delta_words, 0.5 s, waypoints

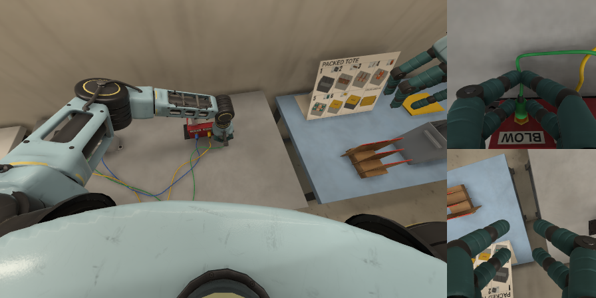R 383 239 237, 0 100 0, -100 0 7, 24, tips 19 -20 131, 19 20 131, -19 20 131, -19 -20 131. L -5 608 351, -1 100 9, -99 0 -14, 0, tips 18 5 132, 19 -7 131, -19 -13 130, -19 12 130. Base. Camera 1508, 0 90 43, 100 0 0

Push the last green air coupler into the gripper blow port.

R near 1 tipaway 0 open 1t500501499i500500500m500500500r500500500 L left 1 up 42 near 15 tipaway 0 open 29t500517499i500484500m500492501r500511501 B500500500
